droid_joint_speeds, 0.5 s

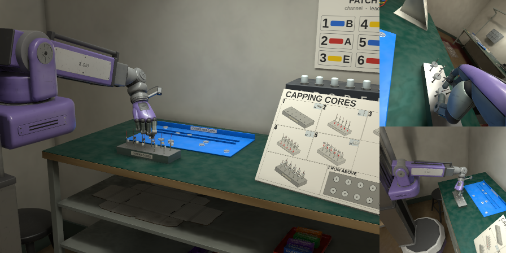R joints -7 74 56 -29 -98 134, 518 -46 858, 3 -4 -100, -57 -82 1, 0, tips 18 33 104, 19 62 104, 7 32 70, -8 29 64, -17 31 57. Torso joints 703. Base. Camera -720 -1119 1341, 78 57 -26, 59 -81 0

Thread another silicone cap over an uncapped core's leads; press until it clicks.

[0.00, 0.01, 0.000, 0.00, -0.01, 0.00, 1.00, 0.000, -0.006, 0.003, -0.002, 0.010, 0.004, 0.000, 0.000, 0.000, 0.000, 0.000, 0.000, 0.000, 0.000, 0.000, 0.000, 0.000, 0.000, 0.000]
